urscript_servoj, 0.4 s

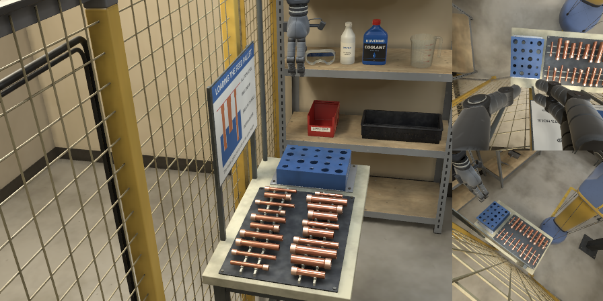R joints 126 37 -138 75 -73 32 15, 897 -475 409, 0 -1 -100, -29 96 -1, 26, tips 0 -24 176, 15 24 178, -15 24 178. Torso joints 834. Base. Camera 140 1022 976, 52 -72 -46, -83 -55 -7
servoj([2.1910, 0.6427, -2.4108, 1.3160, -1.2771, 0.5618, 0.2577])
rq_move(211)
set_thumb([0.000, -0.024, 0.176])
set_index([0.015, 0.024, 0.178])
set_middle([-0.015, 0.024, 0.178])
set_torso([0.834])
set_base([0.000, 0.000, 0.0000])

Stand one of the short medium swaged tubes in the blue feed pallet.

servoj([2.2022, 0.6406, -2.3850, 1.4935, -1.2293, 0.4915, 0.2114])
rq_move(235)
set_thumb([0.000, -0.014, 0.173])
set_index([0.015, 0.016, 0.175])
set_middle([-0.015, 0.016, 0.175])
set_base([0.000, 0.000, -0.0001])
